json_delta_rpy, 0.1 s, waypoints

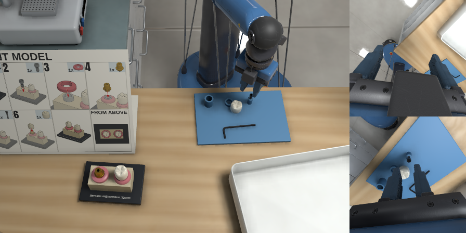R 336 -283 92, 0 -1 -100, 93 38 0, 26. L 638 -1 267, 0 0 -100, 0 -100 0, 94. Base. Camera 758 -809 1039, -42 28 -86, 56 83 -1

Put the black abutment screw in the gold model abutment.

{"right": {"position": {"x": -0.2, "y": 11.0, "z": -2.3}, "rotation": {"roll": 0.5, "pitch": -0.1, "yaw": 1.1}}, "left": {"position": {"x": 0.3, "y": -0.7, "z": -0.4}}, "base": {"forward": 0.0, "left": -0.3, "turn_left": 0.0}}
